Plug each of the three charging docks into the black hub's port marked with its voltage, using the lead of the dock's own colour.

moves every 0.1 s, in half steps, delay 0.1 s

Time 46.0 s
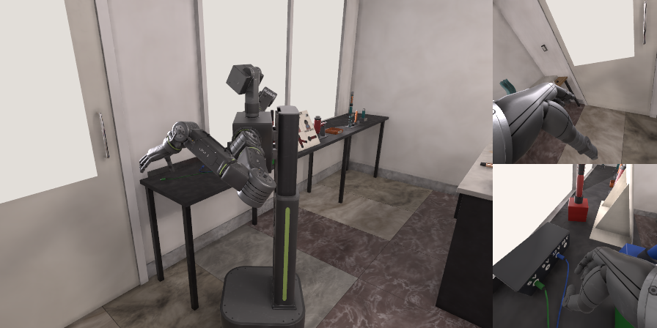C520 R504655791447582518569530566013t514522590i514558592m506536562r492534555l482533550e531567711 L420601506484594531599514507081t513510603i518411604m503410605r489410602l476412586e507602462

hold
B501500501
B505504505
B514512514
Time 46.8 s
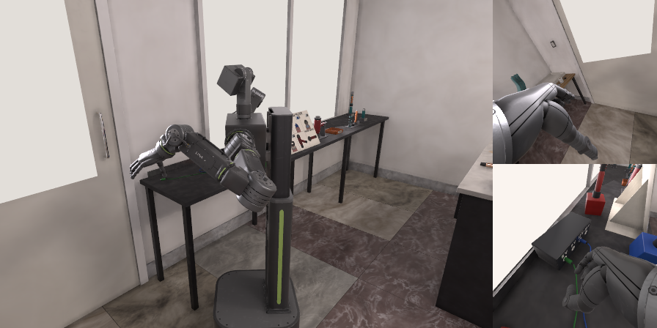C520 R469655777445582513562530572013t514522590i514558592m506536562r492534555l482533550e504567699 L415601485481594529597514517081t513510603i518411604m503410605r489410602l476412586e506602449

B546540548
B546541549
B545540546
B541536542
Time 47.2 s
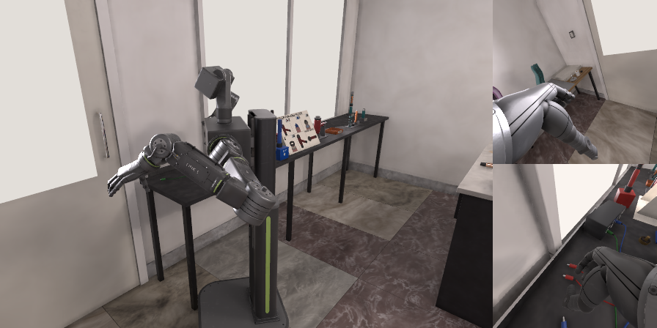C520 R422655750444583505551530581013t514522590i514558592m506536562r492534555l482533550e468567679 L410601454477594526594514531081t513510603i518411604m503410605r489410602l476412586e505602431

B535531537
B528524529
B519516519
B509508510
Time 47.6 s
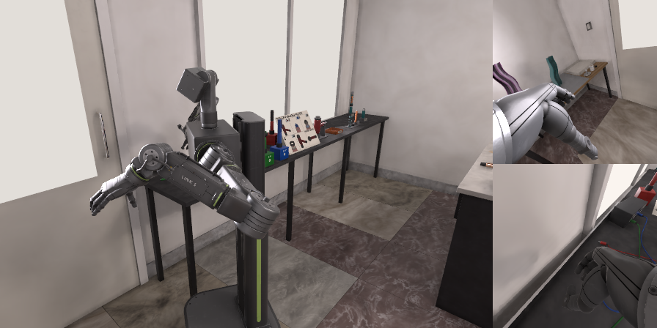C520 R395654729444583500544530585013t514522590i514558592m506536562r492534555l482533550e447567663 L410602433475594525591514540081t513510603i518411604m503410605r489410602l476412586e507602420

hold
hold
hold
hold
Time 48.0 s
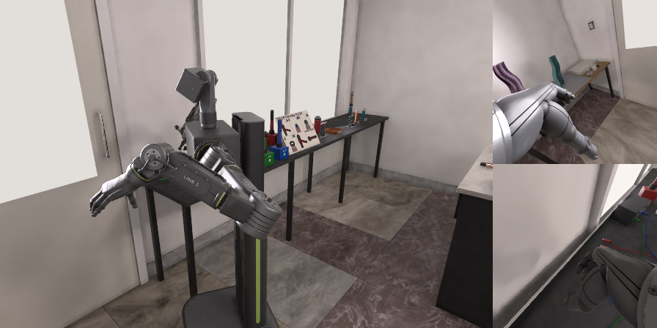C520 R394655730443582499543530585013t514522590i514558592m506536562r492534555l482533550e446567662 L411601433475594524590514540081t513510603i518411604m503410605r489410602l476412586e507602420

hold
hold
hold
R518508501498502505500
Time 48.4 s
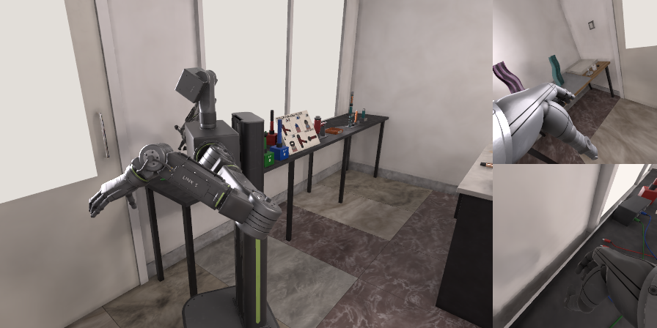C520 R394655729444583499543530585013t514522590i514558592m506536562r492534555l482533550e446567662 L411601433475594524591514540081t513510603i518411604m503410605r489410602l476412586e507602420

R537516504497504512500
R567530503495512518500
R591540504494520522500
R599546502496530517500
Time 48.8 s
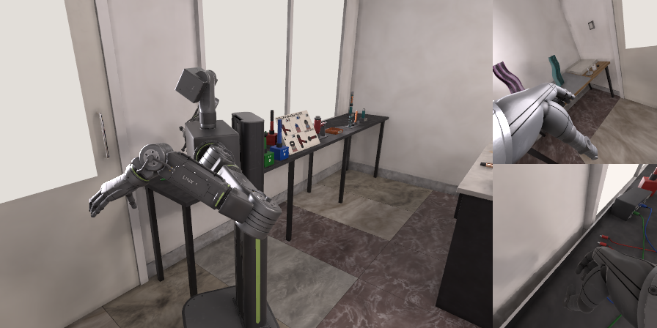C520 R403659730436577501545536582013t514522590i514558592m506536562r492534555l482533550e452569662 L411601433475594524591514540081t513510603i518411604m503410605r489410602l476412586e507602420

R597542501498536510500
R582536497498540496500
R567530499499542487500
R554526498500542480500
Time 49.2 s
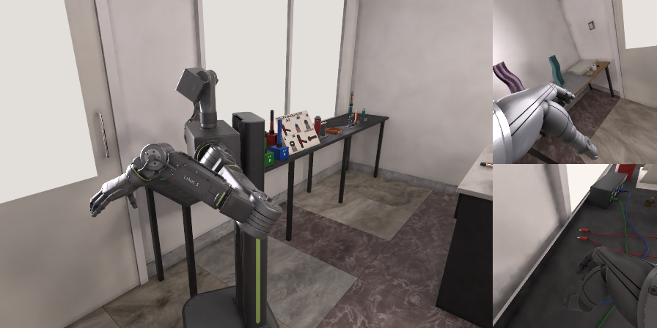C520 R417665730437576513560538570013t514522590i514558592m506536562r492534555l482533550e436566661 L411601433475594524590514540081t513510603i518411604m503410605r489410602l476412586e507602420

R544522500500540476500
R535518500499540474500
R528516499499538472500
R523514498499538472500
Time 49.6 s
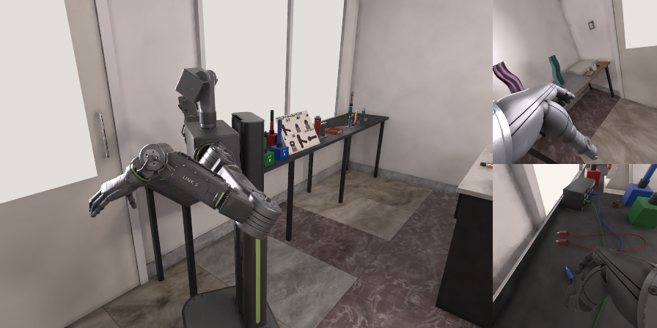C520 R423669731452584526579528554013t514522590i514558592m506536562r492534555l482533550e421569659 L411601433475594524590514540081t513510603i518411604m503410605r489410602l476412586e507602420

R521510497501538473500
R518510496505538472500
R515510495507536471500
R515518500509532472500
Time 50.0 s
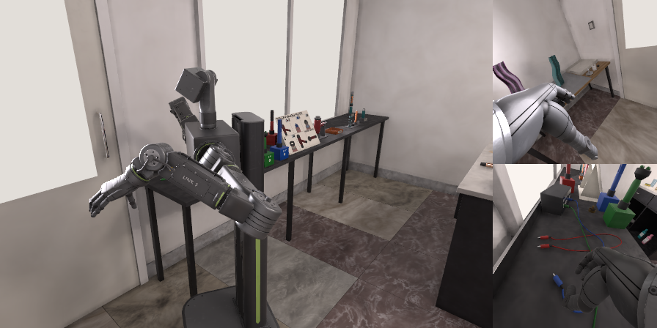C520 R427671731473589536593514535013t514522590i514558592m506536562r492534555l482533550e410574657 L411601433475594524591514540081t513510603i518411604m503410605r489410602l476412586e507602420

R512526503508528474500
R510528507507522482500
R508526508504514489500
R505516507
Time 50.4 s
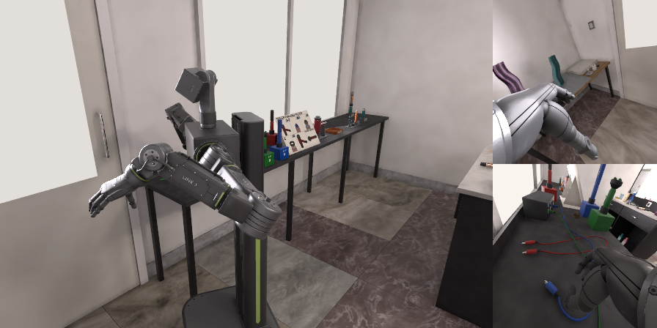C520 R429676732489590542597501523013t514522590i514558592m506536562r492534555l482533550e408582657 L411601433475594524591514540081t513510603i518411604m503410605r489410602l476412586e507602420

R503508503501502497500
hold
hold
hold
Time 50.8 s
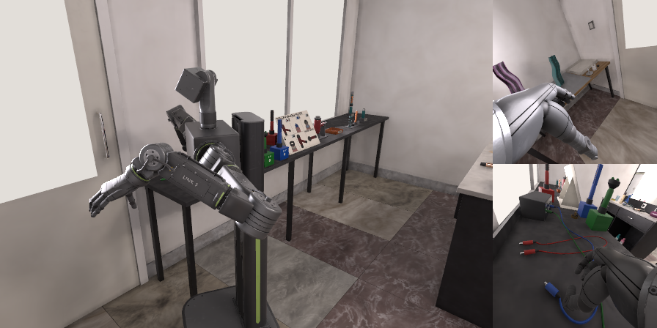C520 R429677732491590543598500522013t514522590i514558592m506536562r492534555l482533550e408583657 L411601433475594524591514540081t513510603i518411604m503410605r489410602l476412586e507602420

R498504505
R494512511
R488526523
R484536529501500502500
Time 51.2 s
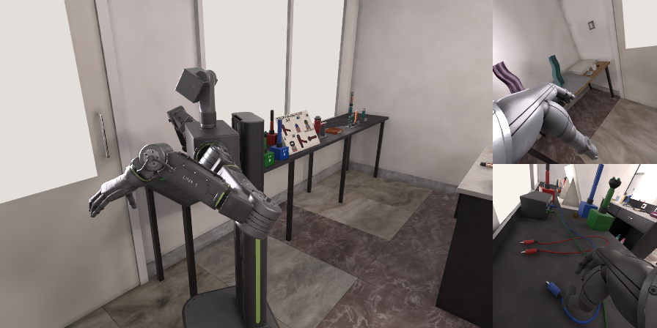C520 R428679734491590542598500522013t514522590i514558592m506536562r492534555l482533550e410586659 L411601433475594524591514540081t513510603i518411604m503410605r489410602l476412586e507602420

R485540531
R488540527
R493536518
R498530510
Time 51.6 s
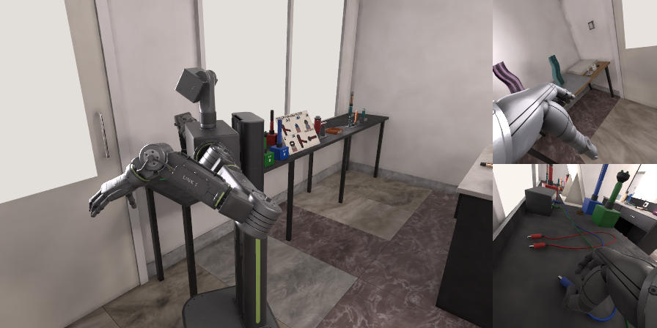C520 R426686739491590542598500521013t514522590i514558592m506536562r492534555l482533550e418595662 L411601433475594524591514540081t513510603i518411604m503410605r489410602l476412586e507602420

R499522503
R502516499
hold
hold
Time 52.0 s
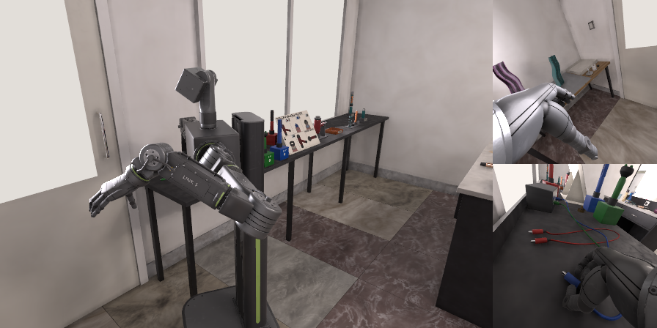C520 R426689739490590543598500522013t514522590i514558592m506536562r492534555l482533550e421599663 L411601433475594524591514540081t513510603i518411604m503410605r489410602l476412586e507602420

hold
Rt500502501i500497500
Rt500502500i500497499
Rt501509497i501491496m500500498r500500498l500500498
R500498500t501502500i500499500m499500500r499500500l501500500
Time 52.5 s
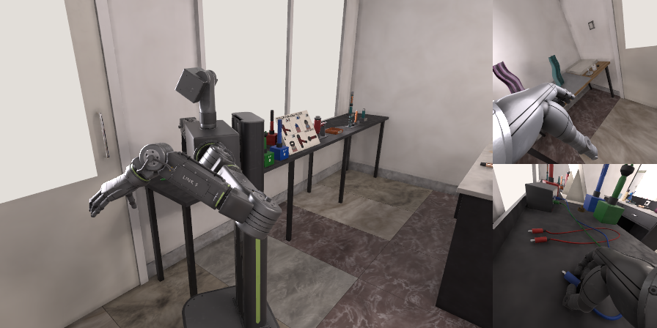C520 R426689739490590543598500522008t514524590i515554590m506536562r492534555l482533550e421599663 L411601433475594524591514540081t513510603i518411604m503410605r489410602l476412586e507602420

Rt501506498i501494498m500500499r500500499l500500499
Rt501508497i501492497m500500497r500500498l500500498
Rm500500497l501500498
Rt501511494i502489494m500500497r500500498l501500498
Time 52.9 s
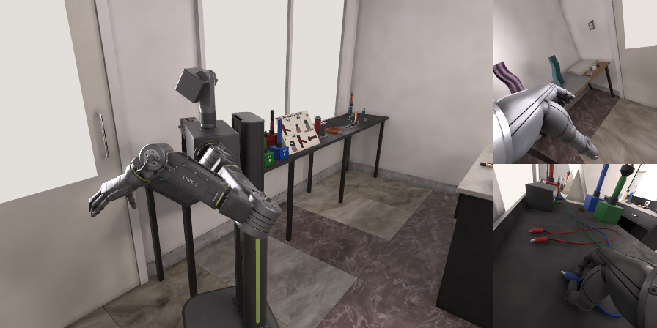C520 R426689739490590543598500522002t515529589i515550590m505536559r492534553l482533548e421599663 L411601433475594524591514540081t513510603i518411604m503410605r489410602l476412586e507602420

Rm500500497r500500498l501501498
Rt502514492i503486492r500500498l500500498
Rt503515492i503486491m500500497r500500498l500500498
Rt503514493i503486493r500500498l500500498
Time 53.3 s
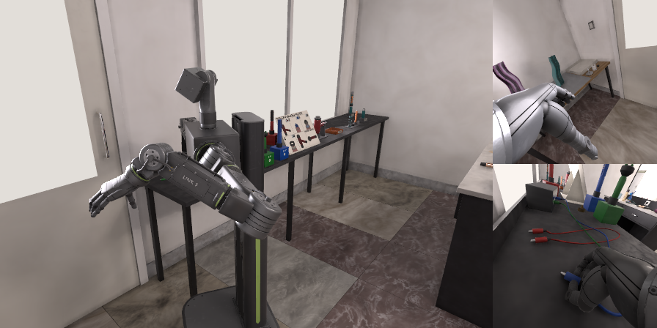C520 R426689739490590543598500522001t514529589i515550590m505537556r492534551l482533546e421599663 L411601433475594524591514540081t513510603i518411604m503410605r489410602l476412586e507602420

Rt502509496i502491496m500500498r500500498
Rt501507497i501492497m500500498r500501498l500501498
Rm500501498r500501498
Ri501492496
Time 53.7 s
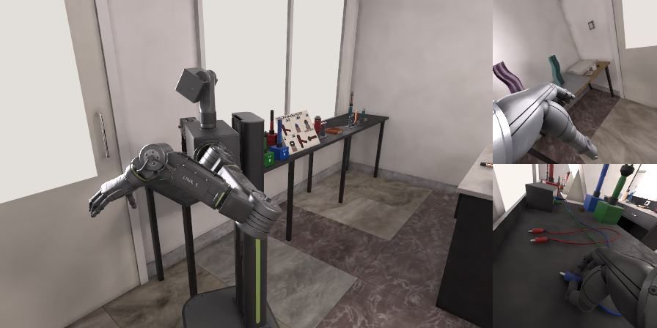C520 R426689739490590543598500522001t514529589i515549591m505537553r492534548l482534543e421599663 L411601433475594524591514540081t513510603i518411604m503410605r489410602l476412586e507602420

hold
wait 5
R502492499
R500482500502498499500
R496458502502492499500
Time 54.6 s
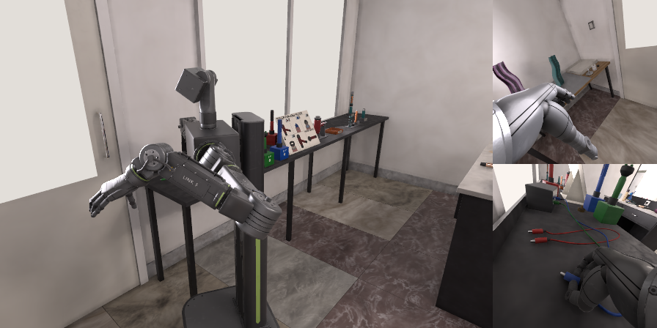C520 R426688739490590543598500522002t514529589i515549591m505537553r492534548l482534543e420598662 L411601433475594524591514540081t513510603i518411604m503410605r489410602l476412586e507602420

R493434505501486497500
R491410508503478497500
R488390512506468493500t502510496i502490495r500501499l500501500
R487382515508462494500
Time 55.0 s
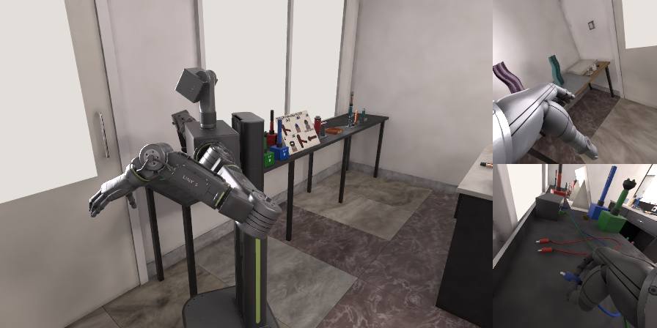C520 R424675740487589543594498534002t514529590i515549591m505537553r492535548l482535543e411586659 L411601433475594524591514540081t513510603i518411604m503410605r489410602l476412586e507602420

R485382515510458493500t502511495i502489494
R485388515510456493500r499501500
R483394516510454493500
R483400516510454493500t502509496i502491495
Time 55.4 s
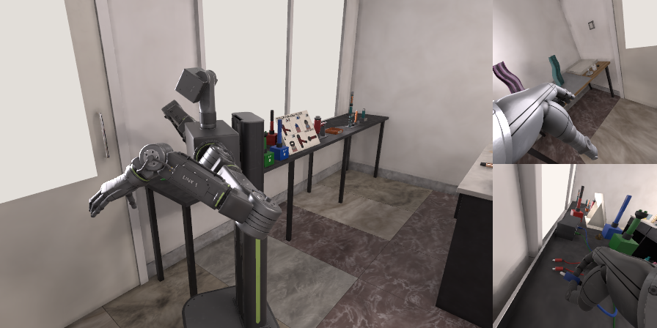C520 R421656743479587543583492556001t515529590i515549591m505537553r491536547l482535543e403575653 L411601433475594524591514540081t513510603i518411604m503410605r489410602l476412586e507602420

R485404515510454493500e467472469
R484408514509452492500e476476476
R486410513510452493500e487474481
R488414512510452493500e497474488
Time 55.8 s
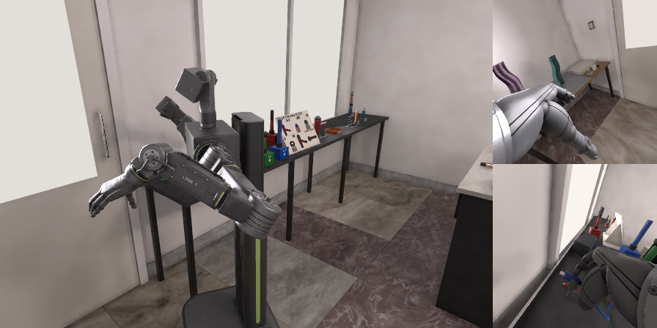C520 R417641746471586541564486576002t515529590i516549591m505537553r491536547l482535543e398570648 L410601433475594524591514540081t513510603i518411604m503410605r489410602l476412586e507602420

R491422508510454493500t502510495i502490494e503474492
R492436508508462492500t502511495i502489494e505482496
R495452504507470495500t502513494i501487492
R497472503505482496500t502514493i497487491
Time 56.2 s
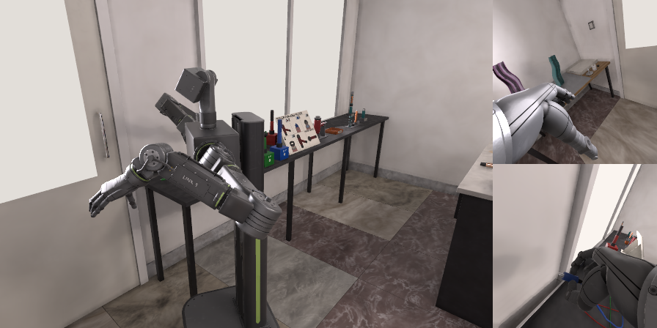C520 R416630747465586537544480588001t514529591i522548591m505537553r491536547l482535543e399566647 L411601433475594524591514540081t513510603i518411604m503410605r489410602l476412586e507602420

Rt504515492
hold
R502498499t503513493i501489493
Rt503510495i501491495
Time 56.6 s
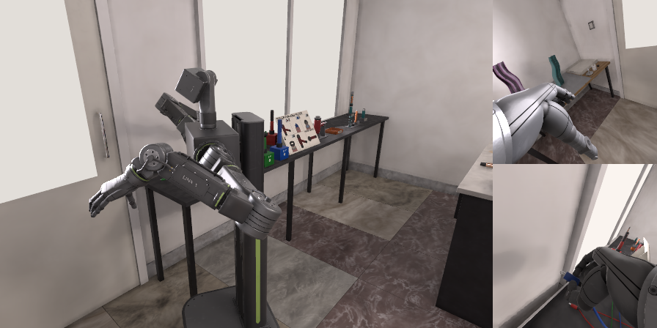C520 R415628747464586537540478589001t515529591i518549592m505537553r491536547l482535543e399567647 L411601433475594524591514540081t513510603i518411604m503410605r489410602l476412586e507602420

Ri499490494
Ri497490494 B499500499
Ri501491495 B492498493
B480494481
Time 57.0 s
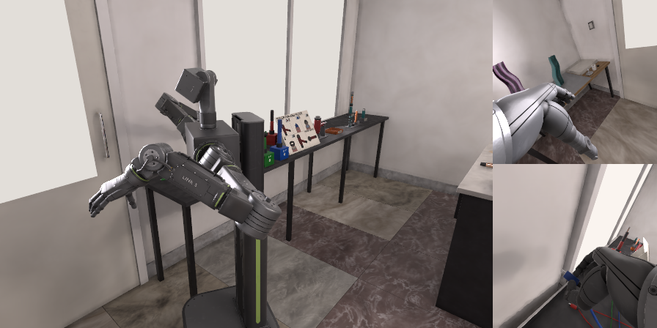C520 R418628748465586538541478588002t516529591i515549592m505537553r491536547l482535543e401567648 L410602433475594525591514539081t513510603i518411604m503410605r489410602l476412586e507602420

B467490469
B456488459
B447486452
B442485447
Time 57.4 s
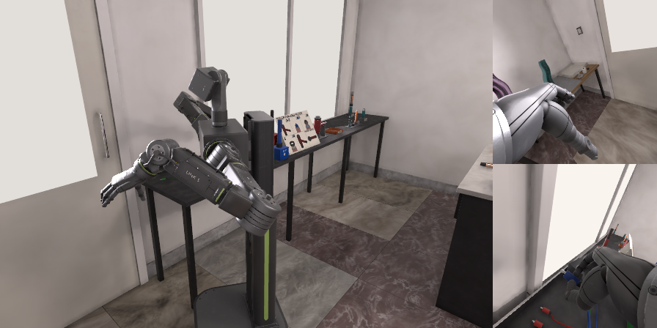C520 R459628764469586541551478583001t516529591i515549592m505537553r491536547l482535543e430567666 L415601452478594527595514528081t513510603i518411604m503410605r489410602l476412586e509602427

B441485446
B444486448
B450487453
B458489461
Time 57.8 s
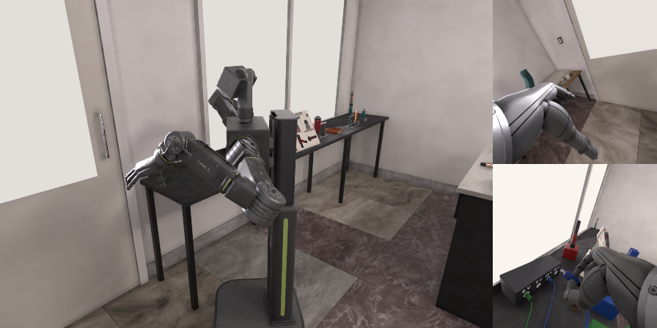C520 R516628776476586545564479574001t516529591i515549592m505537553r491536547l482535543e471567684 L423601476482594530598514513081t513510603i518411604m503410605r489410602l476412586e512602436

B469491471
B482494483
hold
hold
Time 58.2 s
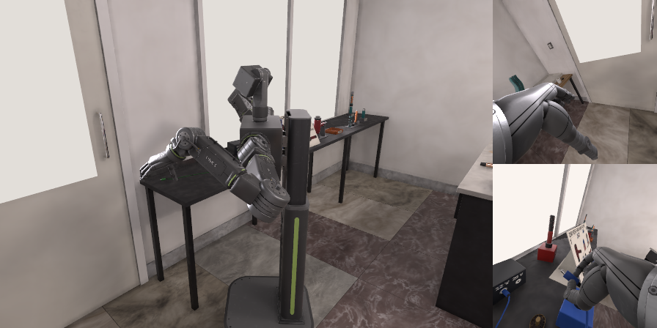C520 R538628779478586547568479570001t516529590i515549592m505537553r491536547l482535543e487566689 L428601484484594531599514507081t513510603i518411604m503410605r489410602l476412586e513602439

hold
hold
hold
hold
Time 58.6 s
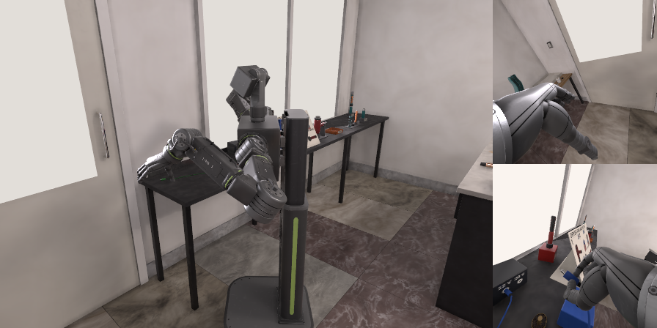C520 R536628778479586547568478570001t516529591i515549592m505537553r491536547l482535543e487567689 L427601484484594531599514507081t513510603i518411604m503410605r489410602l476412586e513602439

Rt500510495i502490494
hold
hold
hold
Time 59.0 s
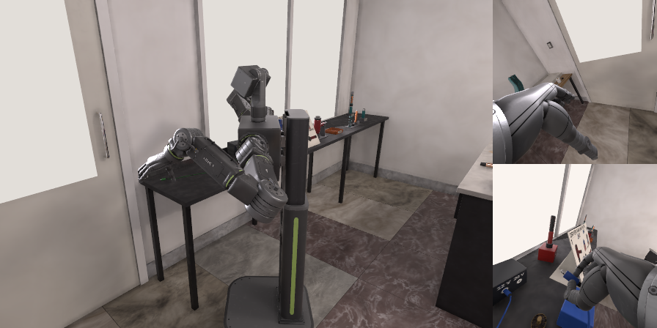C520 R536628778479586547568478570001t516529591i515549592m505537553r491536547l482535543e487567689 L427601484484594531599514507081t513510603i518411604m503410605r489410602l476412586e513602439

R502498499
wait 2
R507488486
R517476473502500499500
R537470451503500497500
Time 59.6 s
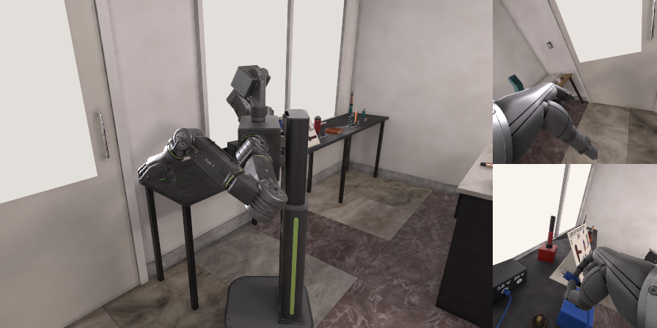C520 R537627777479586547568478570002t516529591i515549592m505537553r491536547l482535543e487566689 L427601484484594531599514507081t513510603i518411604m503410605r489410602l476412586e513602439

R557474436503500497500
R574500435t500511494i502489493
R585534445498500496500t501513493i503487492e537518519
R585572465497500497500t501515492i502486490e557536530
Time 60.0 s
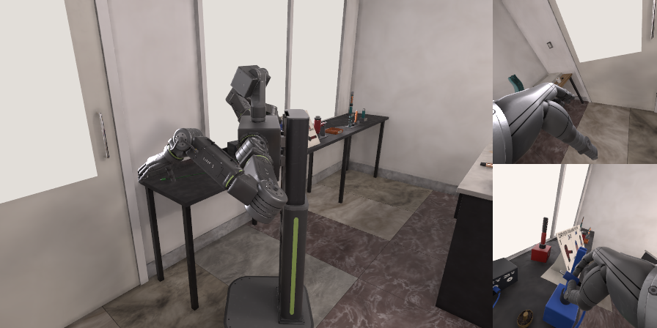C520 R548626767481586548567476570001t515529591i517549592m505537553r491536547l482535543e488566689 L426601483484594531599514507081t513510603i518411604m503410605r489410602l476412586e513602439

R581596482494500496500t501513493i501487491e567552534
R574610494493500499500t501512494i502488493r500501499e571566532
R568614501493500499500t501513493i502487492
R563616505493500499500t502515491i503486490
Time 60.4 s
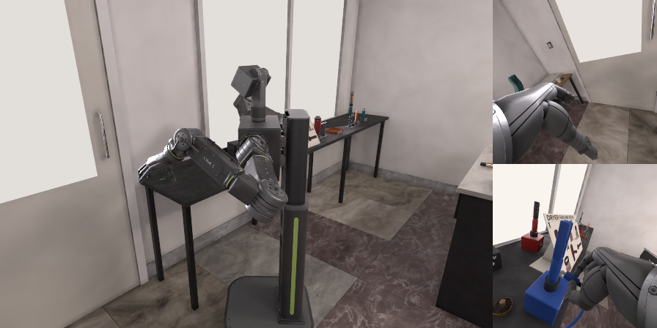C520 R561643765482588545567478571001t515529591i515549592m505537553r491537547l482535543e499576695 L427601484484594531599514507081t513510603i518411604m503410605r489410602l476412586e513602439

R560618508493500499500t502517490i503484489
R559618509493500499500t502519489i503482487
R557618510493500499500t503520487i504481485
R551608511495500498500
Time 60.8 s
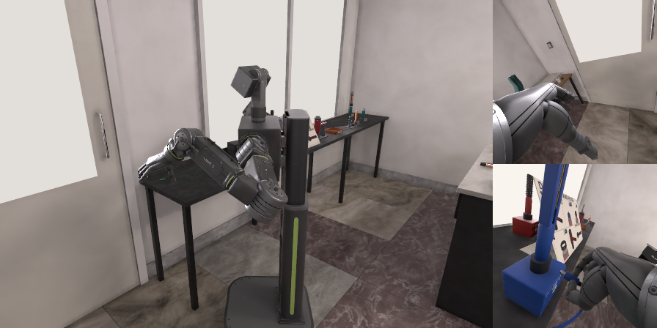C520 R571663766482590540566481572001t515529591i516549592m505537553r491537547l482535543e513590697 L427601484484594531599514507081t513510603i518411604m503410605r489410602l476412586e513602439

R542596510495500498500
R528576509
R519558509
R510538507
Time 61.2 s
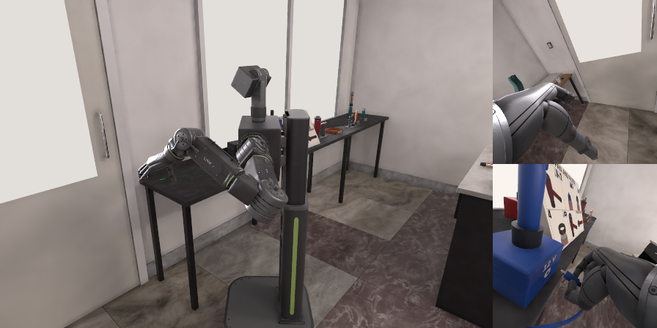C520 R577677768482591538566482573001t515529591i515549592m505537553r491537547l482535543e523601695 L427601484484594531599514507081t513510603i518411604m503410605r489410602l476412586e513602439

R504524505500500500500
Rt502519488i504483487
Rt501514492i503487491m500501499l500500499
R500500500t501509495i502490494
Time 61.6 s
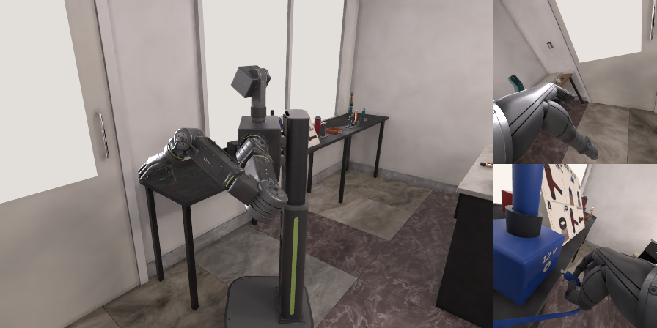C520 R577681769482591538566483573002t515529591i515549592m505538552r491537547l481535542e525604695 L427601484484594531599514507081t513510603i518411604m503410605r489410602l476412586e513602439

hold
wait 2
R498498501497500497500
R495498502492502492500
R490498507489502490500
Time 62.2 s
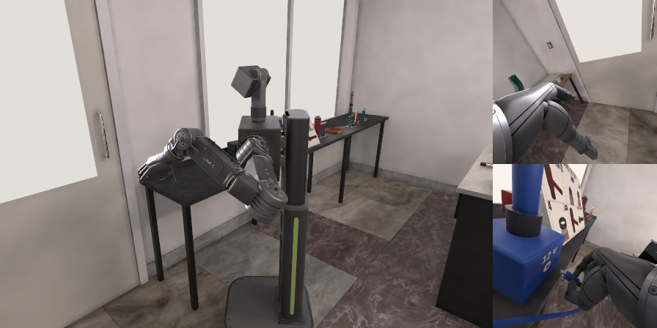C520 R577681769483591537566483573002t516529591i515549592m505538552r491537546l481535542e524604695 L427601484484594531599514507081t513510603i518411604m503410605r489410602l476412586e513602439

R486496508487500486500
R484496509486500484500
R484496509486500482500
R486496508486500484500
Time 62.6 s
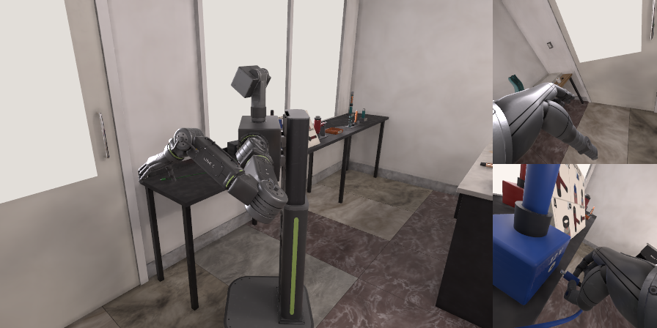C520 R575681770491595530565483574002t516529591i515549592m505538552r491537546l481535542e522602695 L427601484484594531599514507081t513510603i518411604m503410605r489410602l476412586e513602439

R489496509
R489496509
R489498509
R489498509
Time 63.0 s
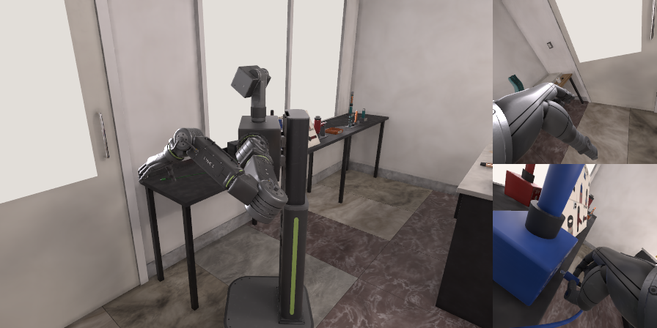C520 R573680772496597525564483575002t516529591i515549592m505538552r491537546l481535542e521601696 L427601484484594531599514507081t513510603i518411604m503410605r489410602l476412586e513602439

R491498508
R491498508
R489498509t500511495i502489493m500499501l500500501
R487498510t501513494i503487492
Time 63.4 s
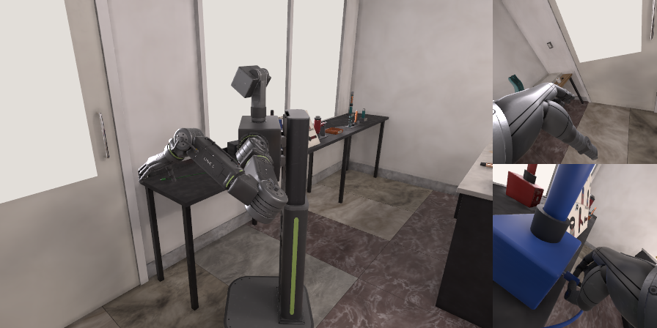C520 R572680773496597525564483575002t515529591i515549592m505538552r491537546l481535542e521601696 L427601484484594531599514507081t513510603i518411604m503410605r489410602l476412586e513602439

R483498512t502515492i502485490
R483498512t503516491i501483487l501500500
R481496513t505518489i504482486
R483498512t506520488i505480485
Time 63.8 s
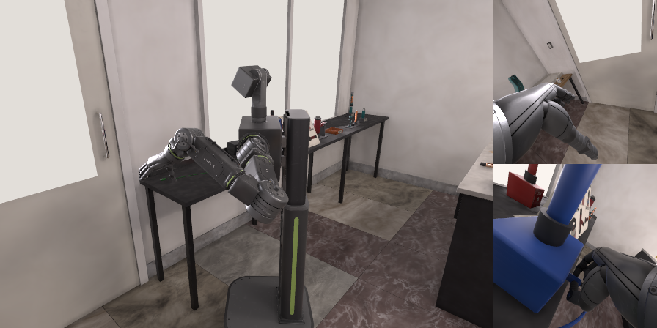C520 R571680774497597525564483575001t512530590i515549592m505537553r491537547l481535543e521601696 L427601483484594531599514507081t513510603i518411604m503410605r489410602l476412586e513602439

hold
R497500499500500500500
hold
hold
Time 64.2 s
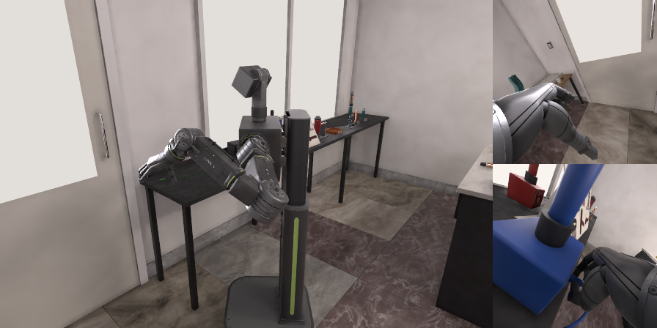C520 R571680774496597525564483575001t511530590i515549592m505537553r491537547l482535543e521601696 L427601483484594531599514507081t513510603i518411604m503410605r489410602l476412586e513602439

hold
hold
hold
R500500500
hold
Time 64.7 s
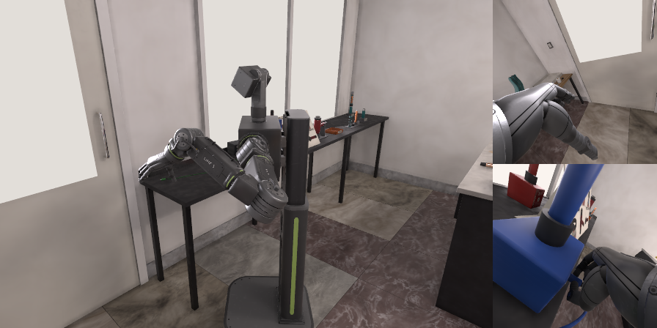C520 R571680774497597525564483575001t512530590i515549592m505537553r491537547l482535543e521601696 L427601484484594531599514508081t513510603i518411604m503410605r489410602l476412586e513602439

hold
hold
hold
Rt507520488
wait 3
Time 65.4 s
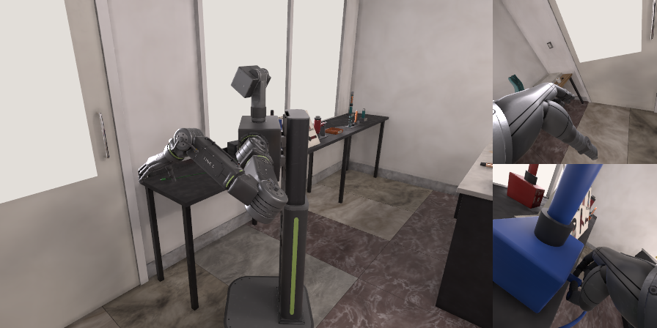C520 R571680774497597525564483575001t513529590i515548592m505537553r491537547l482535543e521601696 L427601484484594531599514507081t513510603i518411604m503410605r489410602l476412586e513602439

Rt504512494i503488492
Rt500501500i500499500
Rt500499500i500501500
Rt500498500i500502500
Ri500502500
